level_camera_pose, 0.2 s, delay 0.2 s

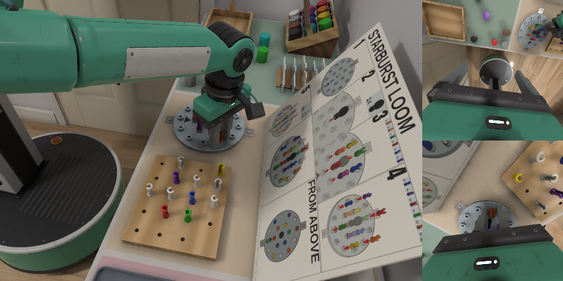R 37 469 446, 1 100 0, -73 1 -68, 22. L -45 183 739, 0 100 0, -22 0 -98, 110. Camera 1302, 3 73 68, 100 -4 0
R509617361501600500427501432022 L489546435500600500478500402110

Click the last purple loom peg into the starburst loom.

R509608361501600500428501431022
